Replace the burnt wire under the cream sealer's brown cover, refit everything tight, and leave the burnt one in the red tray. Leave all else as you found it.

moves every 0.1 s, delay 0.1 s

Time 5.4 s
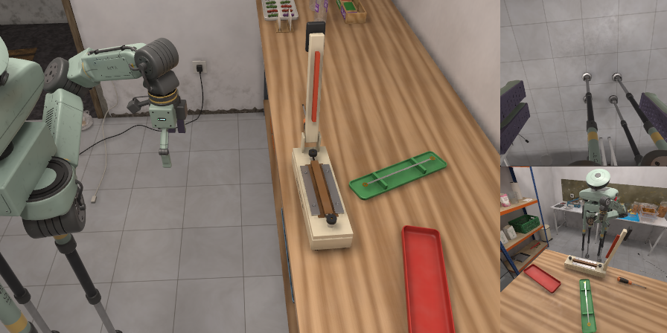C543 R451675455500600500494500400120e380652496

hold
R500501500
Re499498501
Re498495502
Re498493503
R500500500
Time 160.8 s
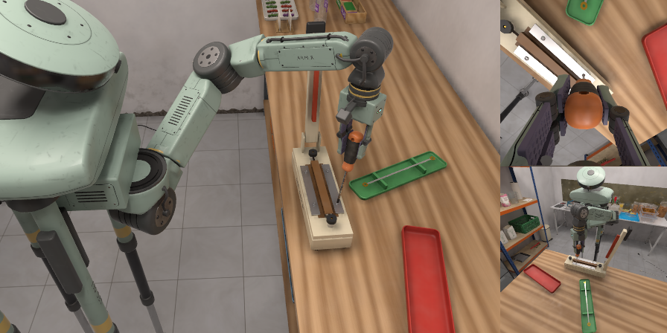C543 R558666443500600499581499442031e480634479

R486501503501442500500e488499506
R487501500501448500500e489498504
R492501500501466500500
R498501500501488500500
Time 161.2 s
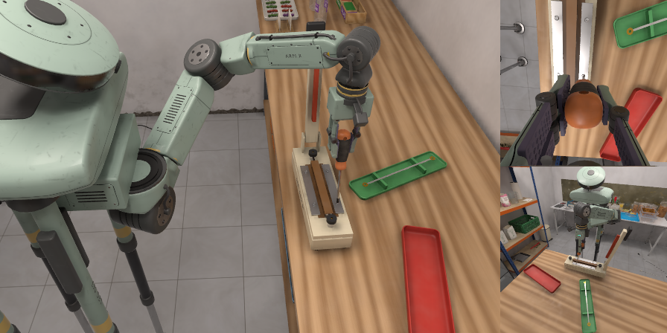C543 R551666444500600500598500521031e474633481

R500501501
hold
hold
R500497501
R501494501501504500500
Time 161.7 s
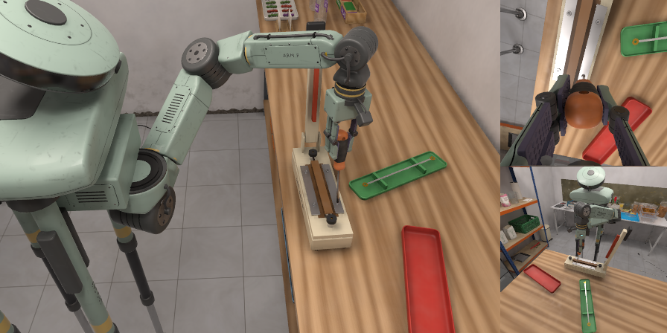C543 R551666444500600500595500531031e474633481

R506492502501524499500
R512494502500545499500e518513500
R515500499500554500500e522516498
R515501496500556500500e522517497
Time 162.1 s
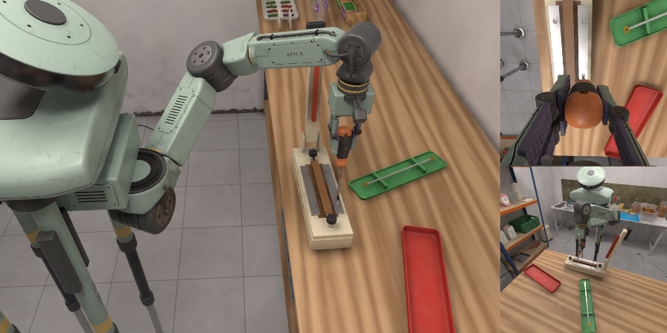C543 R553664445500600500600500496031e478636481

R514500493500557500500e522515495
R512499491500557500500e518508493
R509500488501557500500e511500492
R507500486500557499500e510501493
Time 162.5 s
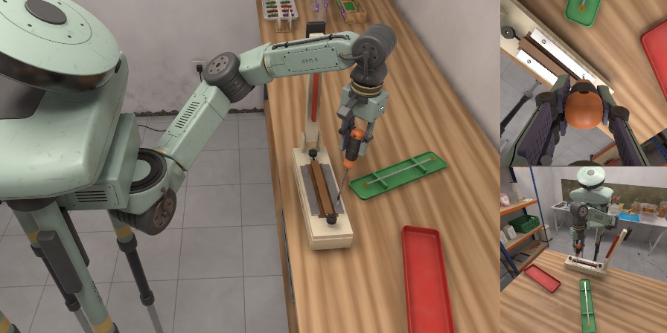C543 R560664441500600500554500416031e488641478

R504499485500557500500e507499494
R501500486500557500500e506499495
R497500485500557500500e506502497
R494500486500556500500e501499499
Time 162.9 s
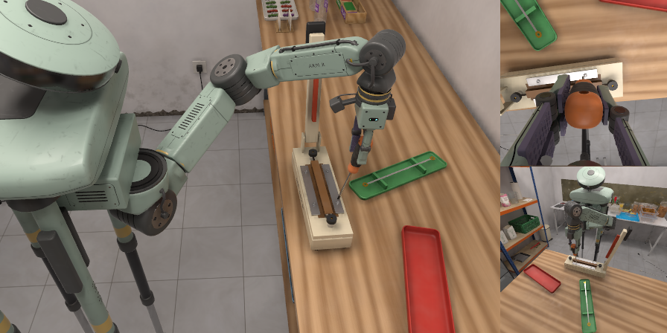C543 R561664435500600500482500402031e490641476

R492500488500557500500e500501501
R489499490500557500500e497499502
R487500492499555501500e495499503
R486500495500556501500e491497504
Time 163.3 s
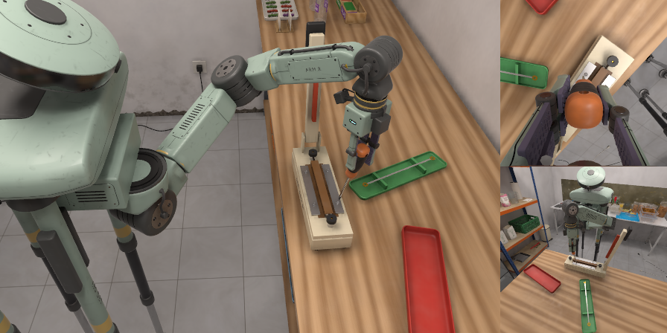C543 R557664430500600500409500458031e490641477

R486500499500557500500e492501506
R485499501500557500500e490501508
R485499505500557500500e487497508
R487500507500556501500e487498507
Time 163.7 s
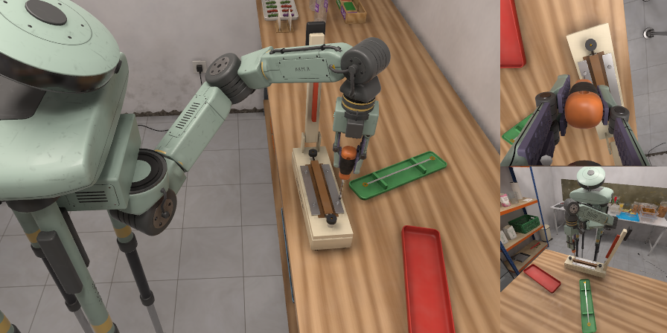C543 R552664429500600500405500532031e487641479

R489500510500557501500e488500507
R492500511500552500500e490502507
R495504507500533500500e491500505
R499508502500507500500e493496502
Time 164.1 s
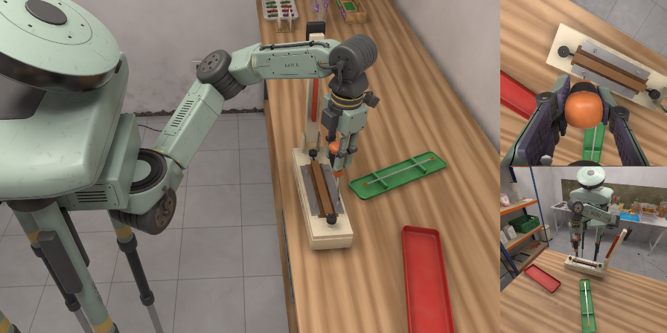C543 R547664433500600500460500591031e481641482

R504506495500478500500e496489496
R508504490500455500500e501487492
R512504489500445500500e502484489
R514504492500443500500e505489490
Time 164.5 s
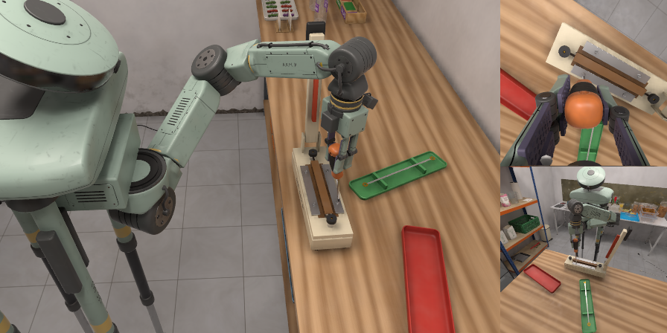C543 R547665431500600500438500579031e480637481

R515504495500442499500e507494492
R516504498500442499500e509501495
R516504501500443499500e508500495
R516504504500441499500e508503497
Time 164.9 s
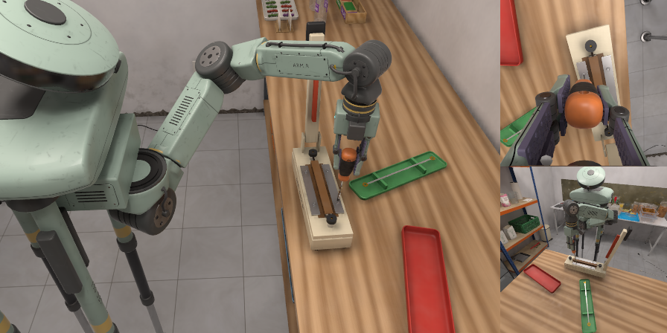C543 R553665429499600500400499506031e483633476

R515504508501442498500e504501498
R514504510501442498500e503503500
R511504513501442499500e499500500
R508503514501443499500e499502502
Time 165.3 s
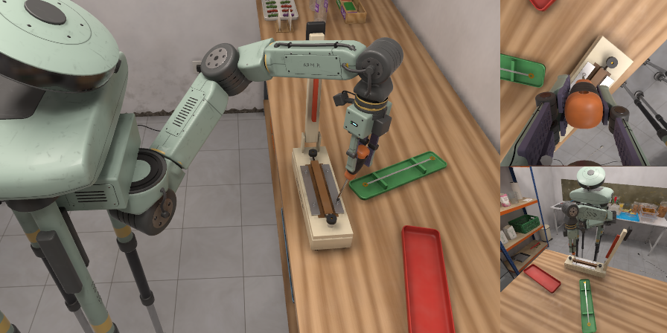C543 R560665432499600500439499421031e486633474

R504503515501443499500e495501504
R501503515501443499500e495503506
R498503515501443499500e490499506
R496503514501443499500e490501507
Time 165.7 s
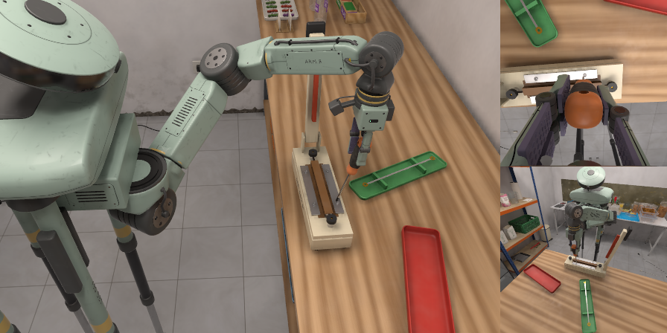C543 R561665438499600500510500400031e485634476

R493503513501443500500
R490503511500442500500e487501508
R488503507501442499500e485500508
R486503504501441499500e486500508
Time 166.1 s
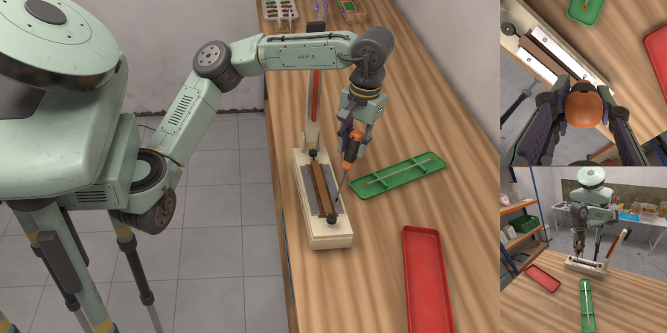C543 R557666444499600500586500450031e478633479

R486503501500442500500e487501508
R488503499500446500500e486495504
R494503498500466499500
R499503499
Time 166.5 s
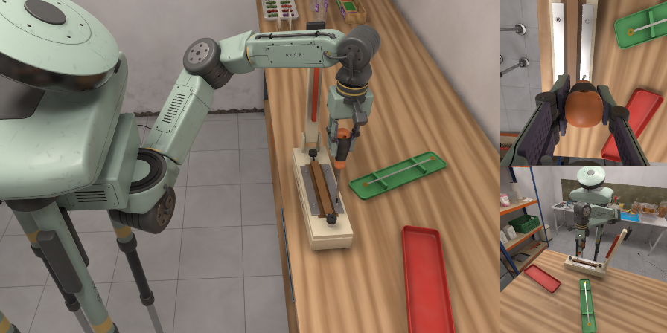C543 R551666444499600500598501520031e474632481

hold
hold
R502499500
R503495500501503499500
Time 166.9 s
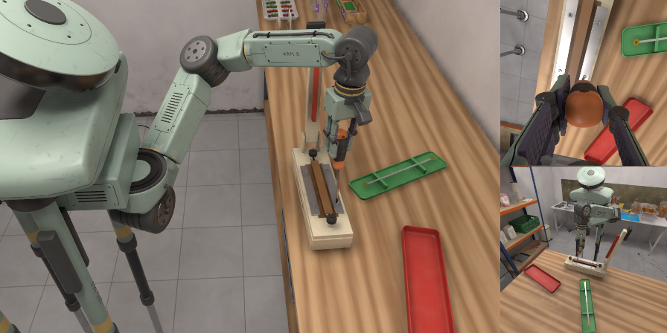C543 R550665444499600500595501530031e473631481

R507494501500523499500
R512496501500544500500e518516501
R515500499500553500500e522517499
R515500496500556500500e522516497
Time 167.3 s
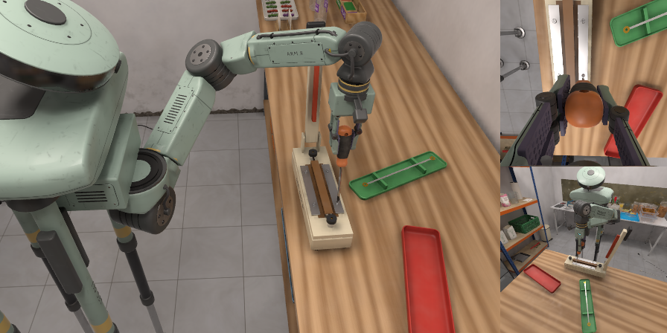C543 R553664444500600500600500497031e477635481

R513500494500557500500e522515496
R512500492500556500500e520514495
R510500488500557500500e513504493
R507500486500555500500e509498492
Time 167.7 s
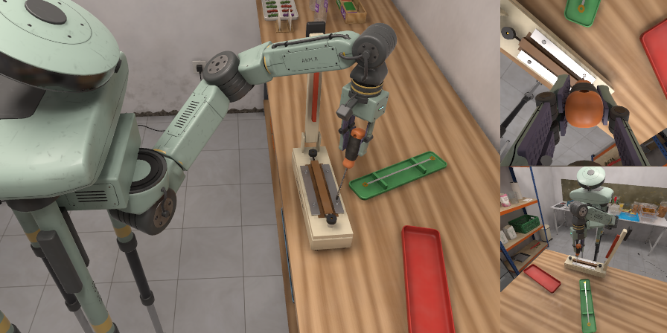C543 R560664442500600500563500422031e487641479

R503499485500556499500e509502495
R500500486500556499500e505499496
R498501486500557500500e504501497
R495500486500556500500e502500498
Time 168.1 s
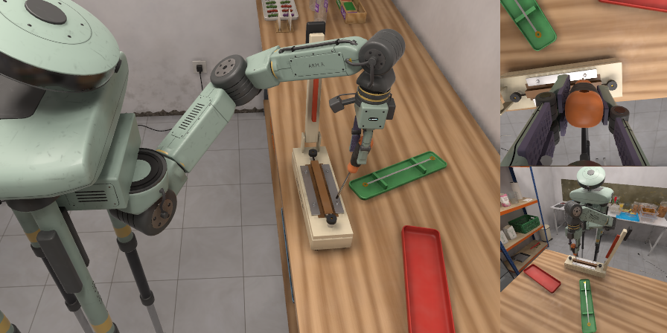C543 R561664435500600500472500404031e491641476

R492500488500556500500e499499500
R489499490500556500500e496497502
R486499492500557501500e495500504
R486500495500555501500e493500505
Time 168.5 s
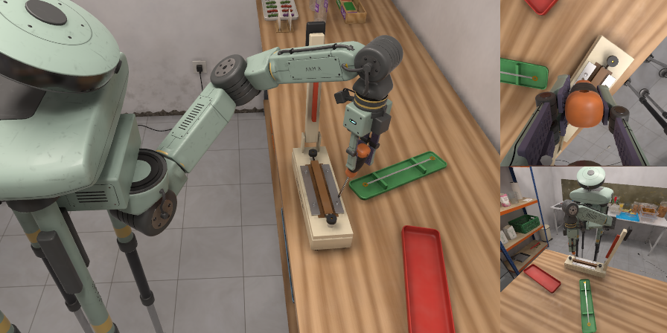C543 R558664430500600500414500449031e490641476

R485500498500556501500e492502506
R485499501500556500500e489499507
R486500505500556500500e489502509
R487500508500556501500e489501508
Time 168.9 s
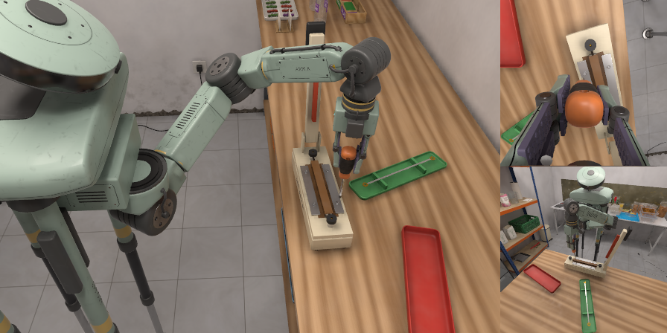C543 R551664429500600500405500531031e486641479

R489500510500556501500e487498507
R492500511500553500500e489501507
R495504507500534500500e493503506
R499508502500508500500e495499502
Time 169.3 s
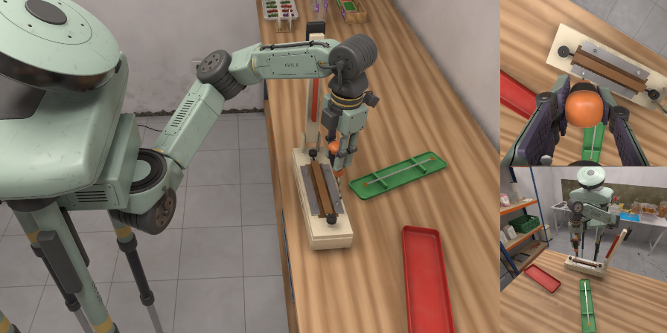C543 R546664434500600500465500593031e481642483

R504506495500478500500e495488496
R507501490500455500500e496479490
R510499489500445500500e497475487
R513500491500443500500e505487489
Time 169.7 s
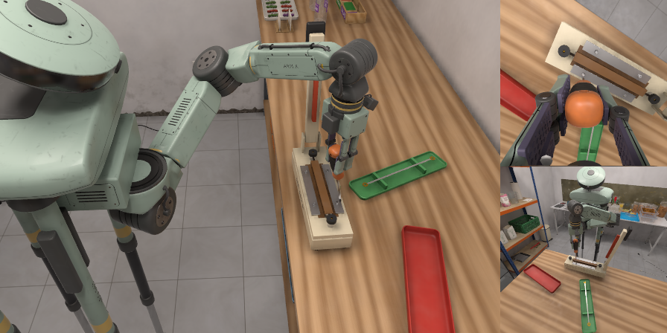C543 R548666432500600500438500579031e479637481

R514500494500443499500e511499493
R515500497500443499500e511501494
R515499501500443500500e511502494
R514499504500444500500e507499494
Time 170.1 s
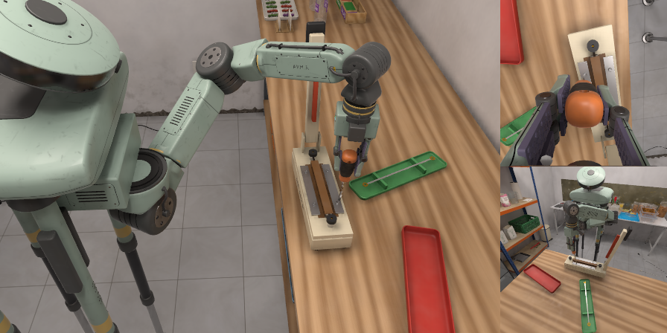C543 R555666429500600500400500494031e484634476

R513500507500444500500e505500496
R511500509500444499500e502498497
R509500512500443499500e502502500
R507499514501443500500e500500500
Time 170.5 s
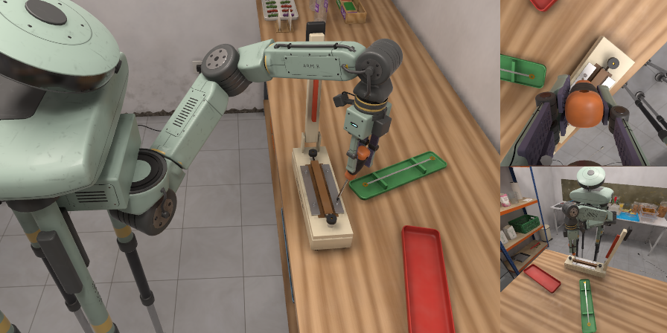C543 R559666432500600500431500428031e486634475

R504500514500444500500e499502503
R500500514500444500500e495500504
R497500515500443500500e491499505
R494500514500444500500e490499506
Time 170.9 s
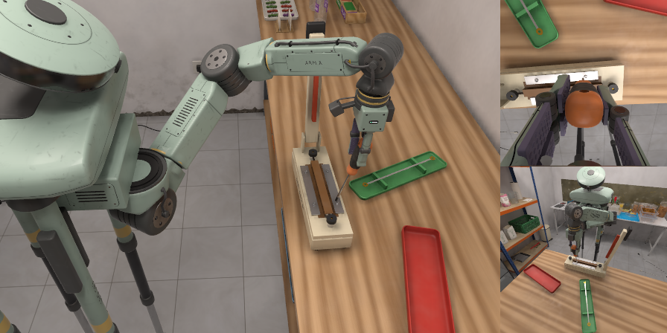C543 R561666439500600500521500402031e484634476

R491500511500445500500e489499506
R489500509500442500500e488499507
R488500506500442500500e487498506
R487500503499444499500e489503508
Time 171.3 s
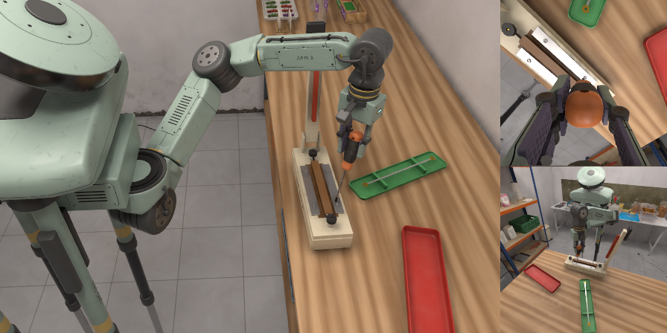C543 R558666444500600501582501442031e480633479

R486500500499444499500e486500507
R487500498499446498500e487502508
R493500498499467498500e494505506
R500500499499489498500e499504503
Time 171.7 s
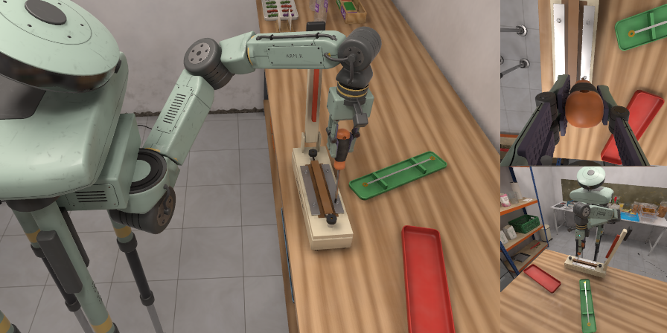C543 R551666444499600501598501521031e475633481

hold
hold
R499499501
R497497502
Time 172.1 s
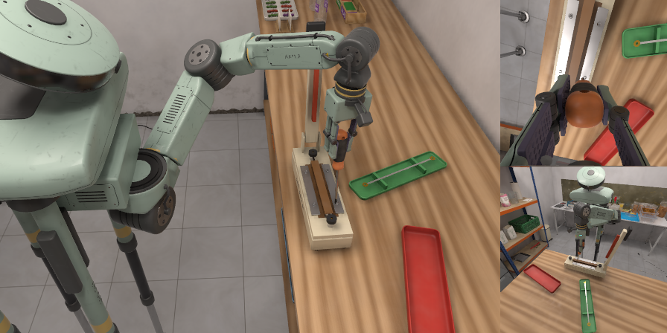C543 R550666444498600500595502531031e475634482

R500491501500506498500
R505484497500515499500
R512488490500532500500
R519497484501547500500e530510490
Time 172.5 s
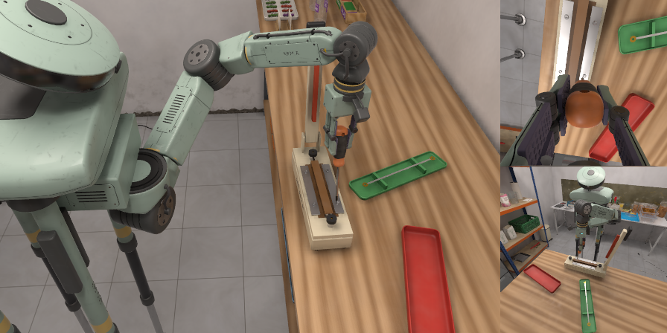C543 R551662444500600500598500521031e475634482

R522501479501553500500e531511488
R520500475500555500500e530511486
R518500470500557500500e531511483
R516501468500557500505e529510482
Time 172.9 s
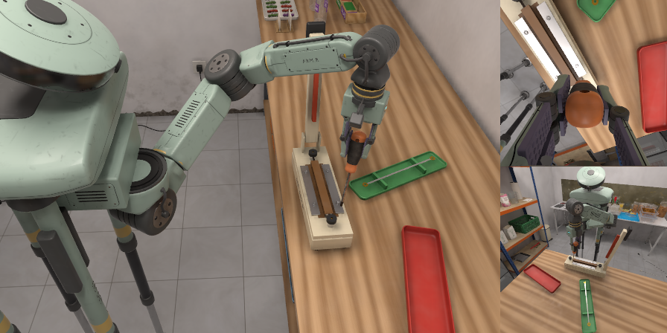C543 R559662435500600500585500448031e489639476

R511501466500557500500e524506482
R505501467500555499500e517502485
R499501466499557499500e513502488
R493502467499556500500e511503490
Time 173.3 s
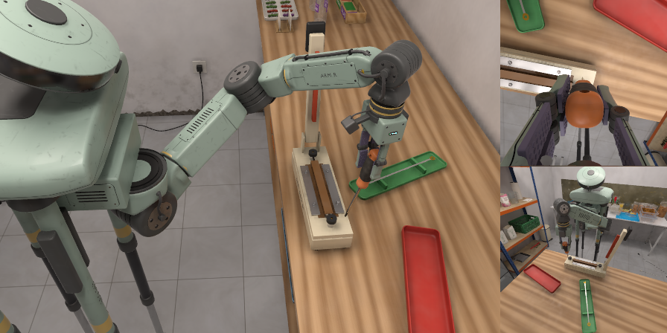C543 R564662421500600501516501401031e499642468

R487502469500555500500e508503493
R483502471500555500500e507503494
R480502473500556501500e501497497
R479504476500556501500e498494499
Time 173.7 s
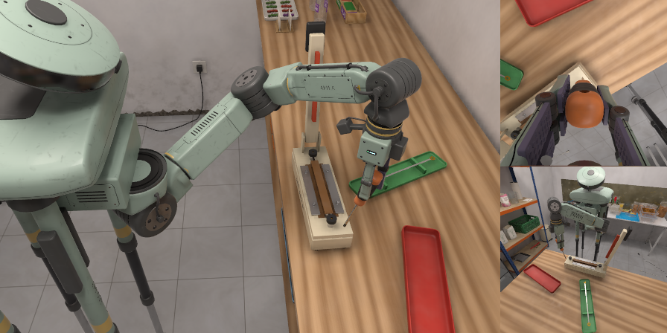C543 R559663407501600500437501423031e503643465

R479511482500549500500e494496504
R481519489500540500500e496506508
R487524496500524501500e499514510
R494525501e499515510
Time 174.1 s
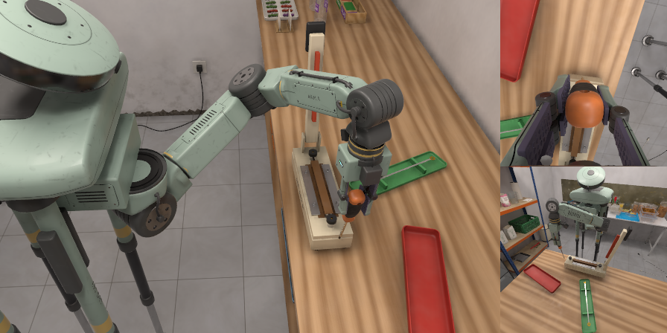C543 R550668399501600501401501486031e502642466

R498516507e494506510
R499505512e489497510
R499499515e486491509
R499500515e487494509
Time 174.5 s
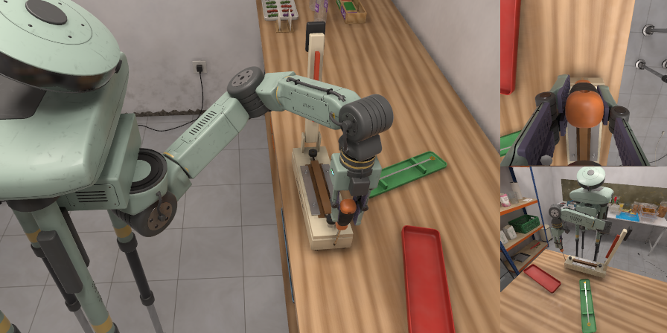C543 R548675401500600500400500493031e499645471

R499500515e490499508
R499500514e492501507
R499500514
R499500513
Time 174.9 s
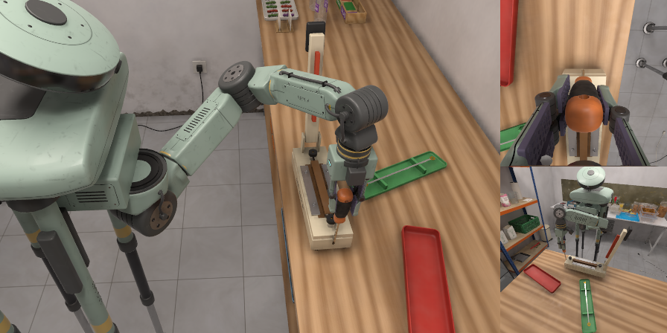C543 R548675408500600500400500493032e495644474

R500500508
R500500503502500500490
hold
R500500500501500500500
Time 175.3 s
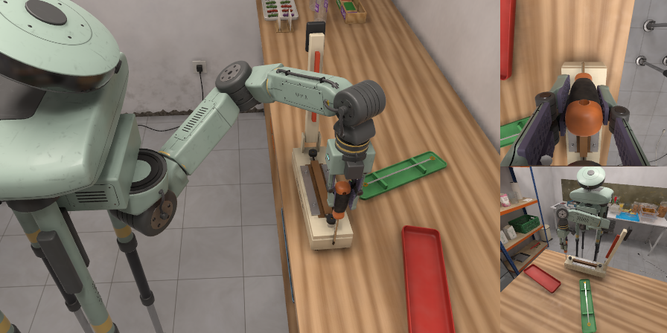C543 R548675411500600500400500493031e493645476

hold
R500498500
R500488500
R500474499500501500500
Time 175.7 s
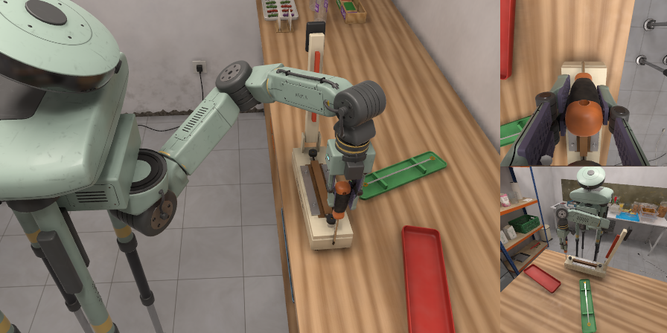C543 R548675411500600500400500493031e493645476

R501460500500505500500e501482489
R503455504500513500500e501481488
R505470514500530500500e497489496
R507491525500545500500e491498506
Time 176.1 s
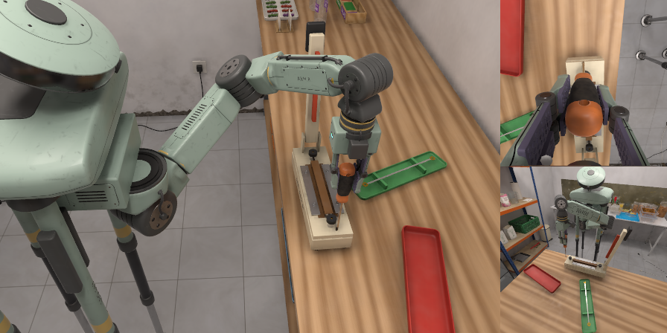C543 R548660412500600500400500503031e494638472

R508499531501552500500e488501510
R508501530501553500500e489501509
R508502529500552500500e490501508
R508504527500548500500e491502508
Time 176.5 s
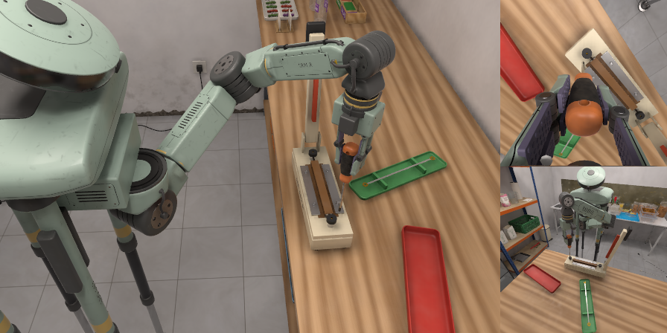C543 R552657424500600501427499568031e490638475

R505513518500532500500e494507509
R501520507501514500500e497512509
R500518502501505500500e498510507
R500510500e499506504
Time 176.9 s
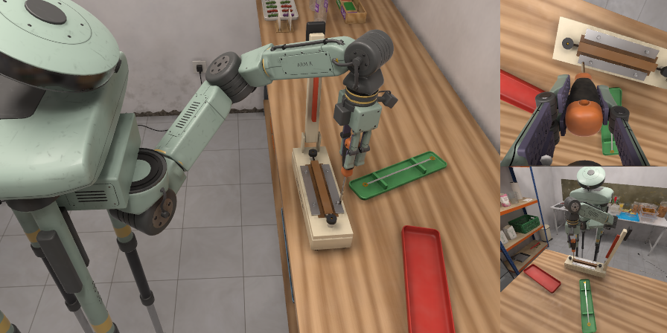C543 R554663432500600501468499595031e488641478

R500506500e499504502
R500504500e499503502
R500502500e499501501
R500502500
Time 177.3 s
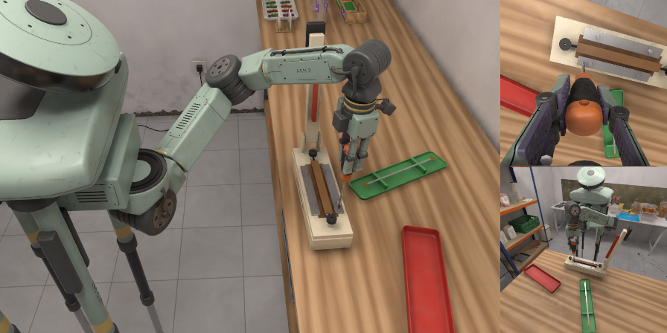C543 R554666432500600501469499595031e487643479

hold
hold
R500495500
R500489501
R500489505
